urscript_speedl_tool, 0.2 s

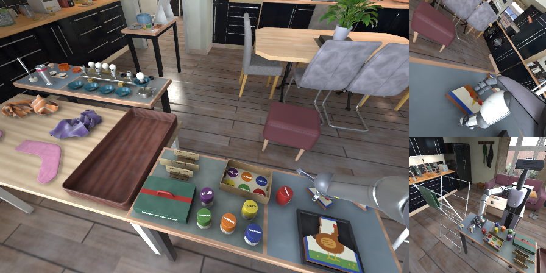R 446 653 323, 0 100 0, 92 0 39, 57, tips 13 5 104, 20 74 105, 6 74 105, -8 34 55. Base. Camera 1510, 0 71 70, 100 0 0

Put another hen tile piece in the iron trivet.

speedl(in_tool([0.000, 0.000, 0.003, 0.00, 0.00, 0.00]), a=5)
rq_move(75)
set_thumb([0.000, 0.000, 0.000])
set_index([0.000, 0.000, 0.000])
set_middle([0.000, 0.000, 0.000])
set_ring([0.000, 0.000, 0.000])
set_base([0.000, 0.000, 0.00])
